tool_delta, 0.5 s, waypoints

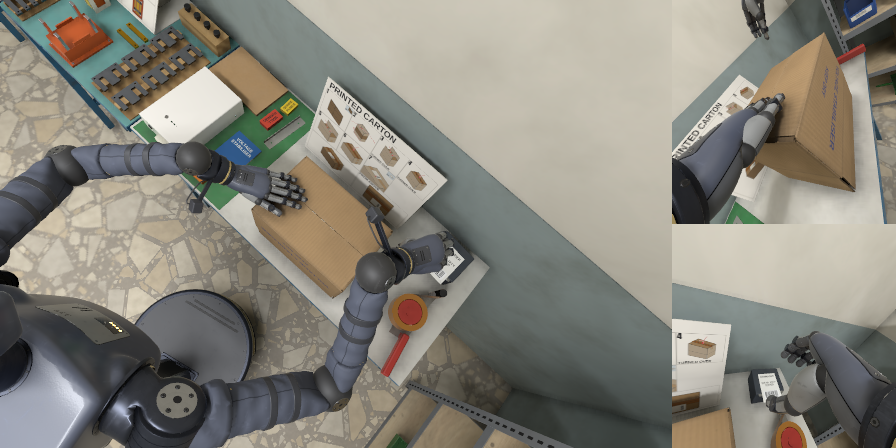R 296 776 193, 25 91 32, 93 -32 16, 62, tips 15 8 124, 21 86 125, 4 86 126, -12 86 121, -28 88 109. L -68 915 321, 26 96 -3, -95 26 15, 29, tips 56 -104 74, 27 -143 97, 4 -154 101, -17 -144 98, -40 -123 85. Base. Camera 1969, 12 95 28, 99 -13 0

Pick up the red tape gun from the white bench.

R334484602509481554499t500500500i500500500m500500500l500500500 L500504507495501500485t499500500i500503503m499508509r500501501l501500499
